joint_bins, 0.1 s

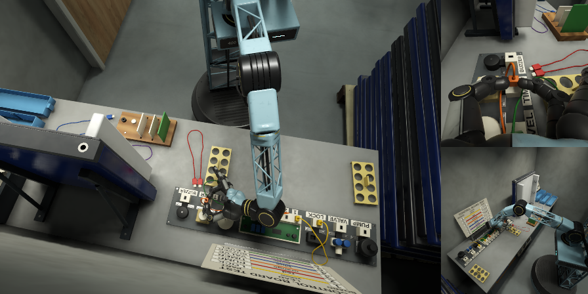R joints 6 71 6 66 120 -85 54, 790 -263 66, -36 -80 -49, -90 43 -3, 13, tips 0 -21 157, 30 126 155, 0 15 159, -30 126 155. Torso joints 466. Base. Camera 993 -209 1140, -36 3 -93, 15 99 -3

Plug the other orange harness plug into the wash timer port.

128 129 128 127 128 128 128 0 128 128 128 128 128 128 128 128 128 128 128 128 128 128 128 128
